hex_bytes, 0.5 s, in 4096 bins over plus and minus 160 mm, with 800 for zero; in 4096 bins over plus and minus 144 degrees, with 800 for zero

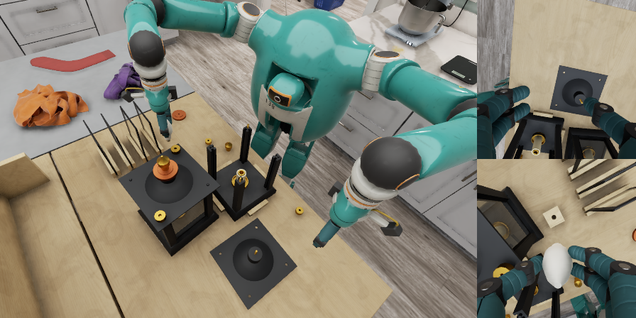R -171 537 500, 0 100 0, -23 0 97, 27, tips 0 -23 145, 12 22 146, -12 21 147. L 225 503 202, 0 100 0, -69 0 -72, 64, tips 0 42 146, 12 -40 147, -12 -40 147. Base. Camera 770, 5 80 59, 100 -7 0

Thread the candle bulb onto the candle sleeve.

45B7806228047FF4DDE718008167F38007E68008007ED7F48008008008008008007CF800800800800800800800800800800800800
